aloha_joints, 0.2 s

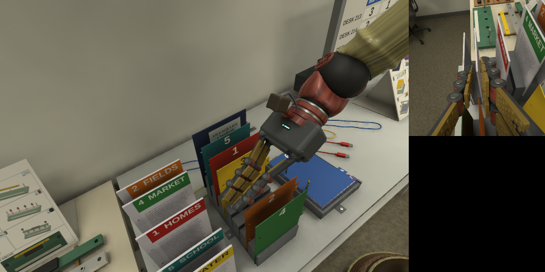R joints -37 8 41 90 96 40 55, 471 555 288, 5 84 -55, 99 -10 -7, 12. Torso joints 264. Base. Camera 304 688 630, 67 -36 -65, -58 -80 -15
[-0.647, 0.148, 0.720, 1.568, 1.668, 0.697, 0.954, 0.09, 0.264, 0.000, 0.000, 0.000]

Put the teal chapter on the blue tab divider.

[-0.706, 0.203, 0.765, 1.478, 1.781, 0.669, 0.832, 0.09, 0.264, 0.000, 0.000, 0.000]
